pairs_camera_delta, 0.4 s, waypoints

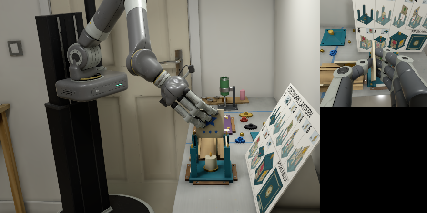R 153 31 1213, 77 63 -1, -21 24 -95, 0, tips 0 -13 175, 30 9 178, 0 9 178, -30 10 178. Base. Camera 568, -7 -96 -28

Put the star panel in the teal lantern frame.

position x=+2 y=+27 z=+8 thumb thumb_x=+0 thumb_y=+21 thumb_z=-10 index index_x=+0 index_y=-13 index_z=-5 middle middle_x=+0 middle_y=-12 middle_z=-5 ring ring_x=+0 ring_y=-11 ring_z=-5 | base forward=+0 left=+0 turn_left=+0.0
